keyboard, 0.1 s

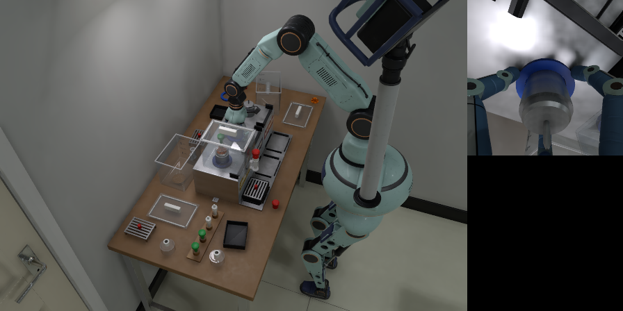R -11 1193 1279, -1 100 -2, -36 -2 -93, 76, tips 0 -46 146, 41 23 147, -40 23 147. Base. Camera 2078, -1 72 69, 100 2 0

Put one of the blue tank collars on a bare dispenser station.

> x15 thumb 0 -4 1 index 5 4 1 middle -5 3 1
